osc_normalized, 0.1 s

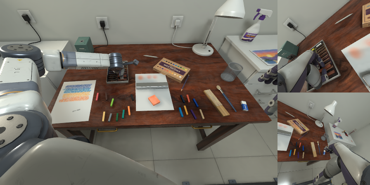R 450 -168 1080, 0 0 -100, 100 0 0, 96, tips 15 -12 123, 21 106 124, 4 106 125, -13 107 122, -28 104 102. L 574 408 776, 0 0 -100, -82 -58 0, 0, tips 18 -35 106, 19 -55 108, 7 -44 66, -10 -41 59, -22 -40 54. Base. Camera 117 36 1326, 55 30 -78, 47 -88 0

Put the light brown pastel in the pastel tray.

[0.000, 0.000, 0.000, 0.000, 0.000, 0.000, -1.00, 0.000, 0.000, 0.000, 0.000, 0.000, 0.000, 0.000, 0.000, 0.000, 0.000, 0.000, 0.000, 0.000, 0.000, 0.000, -0.001, 0.003, -0.001, -0.004, 0.001, 0.004, 1.00, 0.000, 0.000, 0.000, 0.000, 0.000, 0.000, 0.000, 0.000, 0.000, 0.000, 0.000, 0.000, 0.000, 0.000, 0.000, 0.000, 0.000, 0.000]
